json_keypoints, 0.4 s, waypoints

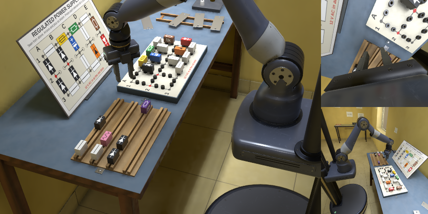R 571 25 93, 0 -1 -100, -70 -71 1, 36. Base. Camera 6 1090 909, 30 -72 -62, -94 -35 -4
{"arm": {"points": [571.3, 25.9, 213.5, 590.2, 44.7, 93.2, 551.3, 4.9, 93.8]}, "base": [0.0, 0.0, 0.000]}

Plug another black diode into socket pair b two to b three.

{"arm": {"points": [582.9, 118.4, 212.7, 609.4, 127.0, 92.7, 556.9, 108.5, 92.7]}}
